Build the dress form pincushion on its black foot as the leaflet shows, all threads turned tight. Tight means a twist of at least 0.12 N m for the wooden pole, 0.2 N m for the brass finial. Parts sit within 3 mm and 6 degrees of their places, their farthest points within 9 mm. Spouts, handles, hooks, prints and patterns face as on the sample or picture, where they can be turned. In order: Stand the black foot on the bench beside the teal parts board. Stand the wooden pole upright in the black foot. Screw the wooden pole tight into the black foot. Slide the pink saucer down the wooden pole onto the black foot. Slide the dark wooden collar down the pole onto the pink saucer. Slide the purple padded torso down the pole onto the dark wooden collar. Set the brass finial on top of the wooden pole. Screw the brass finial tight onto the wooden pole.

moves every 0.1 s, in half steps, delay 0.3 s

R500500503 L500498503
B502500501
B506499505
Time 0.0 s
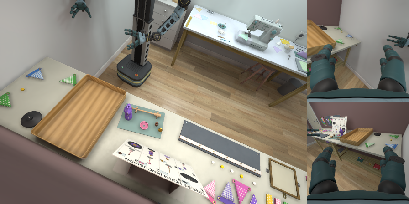C558 R379668545520519404402510482112t519434631i519566631m481566631r481434631e420643652 L477668487403514480477467591112t519566631i519434631m481434631r481566631e573610536

B513498510
R498500499 B520497515
B526497520
B532496525
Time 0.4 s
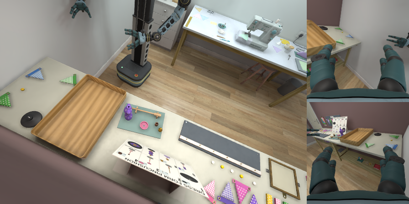C558 R379668543521519404402510481112t519434631i519566631m481566631r481434631e419643651 L478668486403514480476467591112t519566631i519434631m481434631r481566631e573610535

B538496529
B544495533
B549495537
B553495541
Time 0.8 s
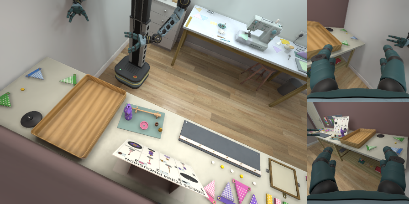C558 R377668527526519405404510475112t519434631i519566631m481566631r481434631e412643639 L479668476404514474471467590112t519566631i519434631m481434631r481566631e572610532

B556495543
B559494545
B562494547
B564494549
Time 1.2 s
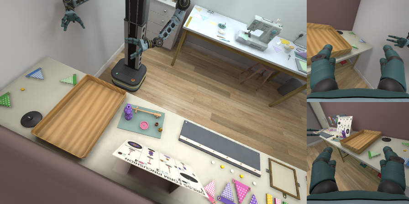C558 R377668498537519409407510465112t519434631i519566631m481566631r481434631e399643615 L483668459408514463461467586112t519566631i519434631m481434631r481566631e570610525

B565494550
B565494550
B564494549
B563494548
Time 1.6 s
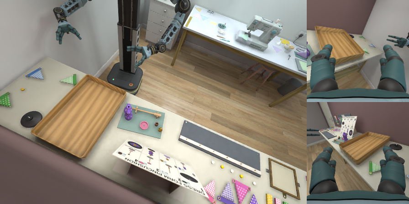C558 R380668463549519415413510452112t519434631i519566631m481566631r481434631e387643582 L491668438414514451450467580112t519566631i519434631m481434631r481566631e568610515

B561494547
B559495545
B556495543
B552495540
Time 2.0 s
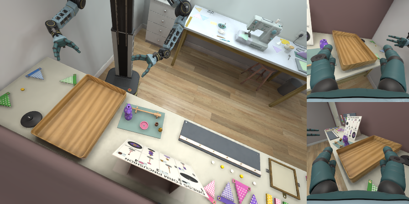C558 R389668427560519422420510441112t519434631i519566631m481566631r481434631e379643546 L503668418421514440439467572112t519566631i519434631m481434631r481566631e568609505

B547495537
B542495532
B537495528
B531496524
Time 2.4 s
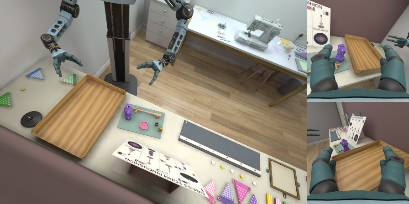C558 R401668397569519430428510431112t519434631i519566631m481566631r481434631e377643514 L515668402429514431431466564112t519566631i519434631m481434631r481566631e569609497

B525497520
B519498514
B512499509
B506499504
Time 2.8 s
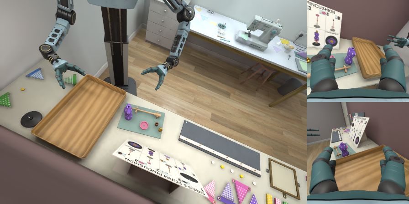C558 R409668381574519435433510426112t519434631i519566631m481566631r481434631e377643492 L523668394434514426426467559112t519566631i519434631m481434631r481566631e570609491

hold
hold
hold
hold
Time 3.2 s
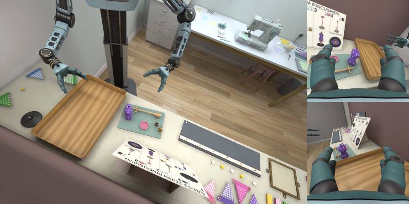C558 R414668374576519438435510424112t519434631i519566631m481566631r481434631e378643484 L526668390437514424425466557112t519566631i519434631m481434631r481566631e571609489

hold
hold
hold
hold
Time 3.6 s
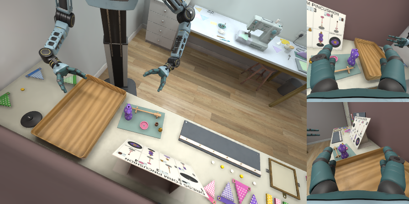C558 R413668374576519437435510425112t519434631i519566631m481566631r481434631e378643484 L526668391437514424425467557112t519566631i519434631m481434631r481566631e570610489

R481502492504504501500
R464506478510506500500
R437510461516512503500
R419514451523516503500
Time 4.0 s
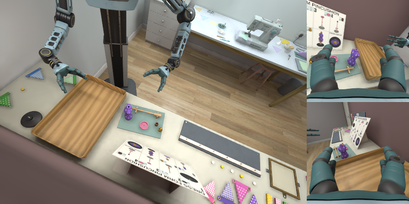C558 R413668374576519437435510425112t519434631i519566631m481566631r481434631e378643484 L526668390437514424425467557112t519566631i519434631m481434631r481566631e570610489

R399516443527520504500
R389516440532522505500
R382514439532526508500
R381512440531530513500
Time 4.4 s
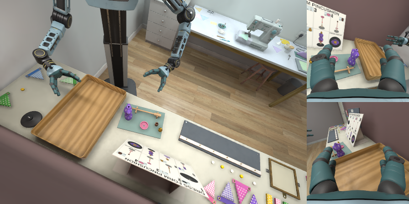C558 R404670368572526435431516430112t519434631i519566631m481566631r481434631e374642479 L526668390437514424425467557112t519566631i519434631m481434631r481566631e570610489

R378510443530536517500
R377506448526540522500
R375502451521546525500
R372500457514550527500
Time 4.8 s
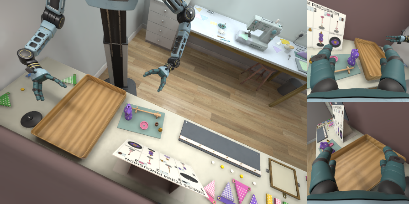C558 R385673358561540432421524444112t519434631i519566631m481566631r481434631e367639471 L526668390437514424425467557112t519566631i519434631m481434631r481566631e570609489

R373498460510556529500
R376500462504558529500
R384502461503556528500
R394508459500552526500
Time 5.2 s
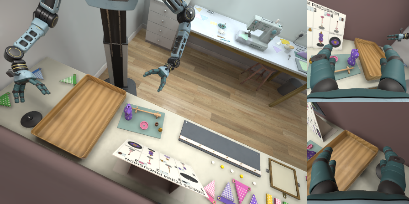C558 R365674350537555425407519468112t519434631i519566631m481566631r481434631e361634465 L526668390437514424425467557112t519566631i519434631m481434631r481566631e570609489

R417518460501544521500
R441526464501534514500
R468522476502522510500
hold
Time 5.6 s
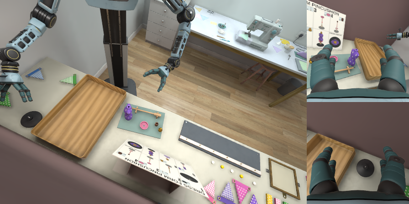C558 R345675343506560420400505497112t519434631i519566631m481566631r481434631e360633462 L526668390437514424425467557112t519566631i519434631m481434631r481566631e570609489

R497504497500504503500
hold
hold
hold
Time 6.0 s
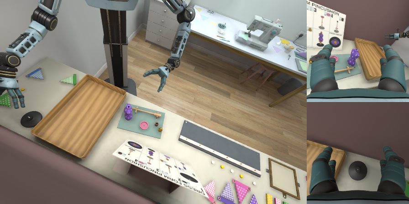C558 R339679339493561421400500509112t519434631i519566631m481566631r481434631e364632455 L526668390437514424425467557112t519566631i519434631m481434631r481566631e570609489

R502502501 L499502502
R502512501e500510497 L499510502e500514497
R500524503e500524497 L499524502e498526499
R500540503e500540497 L500540503e498542499
R500554503e501548496 L500554503e497554497
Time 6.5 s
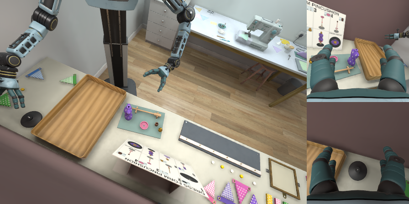C558 R339679339493560421400500509112t519434631i519566631m481566631r481434631e364632455 L526668390437514424425467557112t519566631i519434631m481434631r481566631e570610489

R500562503e502552494 L500562503e495560496
R499560502e501554496 L500562503e495560496
R499560502e501554496 L499560502e497560495
R500554503e500556497 L499554502e500556497
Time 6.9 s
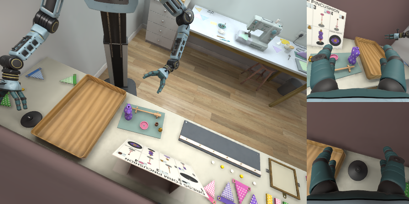C558 R339684339493560421400500509112t519434631i519566631m481566631r481434631e364637455 L526673390437514424425467557112t519566631i519434631m481434631r481566631e570615489

R500554503e501556498 L499554502e500556497
R500552503e501556498 L500554503e500556500
R500554503e501556498 L500554503e498558499
R500552503e500556497 L500554503e498558499
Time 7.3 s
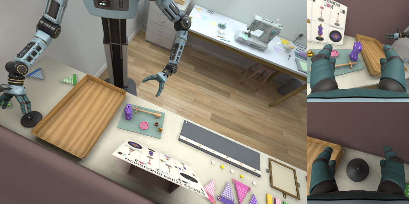C558 R339695339493560421400500509112t519434631i519566631m481566631r481434631e364646455 L526684390437514424425467557112t519566631i519434631m481434631r481566631e570624488

R500554503e500554497 L499554502e498558499
R499552502e500554497 L499552502e500556497
R499554502e501554496 L499554502e500556497
R499554502e501554496 L500554503e500556497
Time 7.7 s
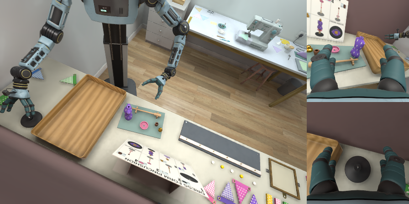C558 R339703339493560421400500509112t519434631i519566631m481566631r481434631e364655455 L526692390437514424425467557112t519566631i519434631m481434631r481566631e570633488

R500552503e501554498 L500552503e500554500
R500544503e500554500 L500544503e502550501
R500530503e499546502 L499530502e504538501
hold
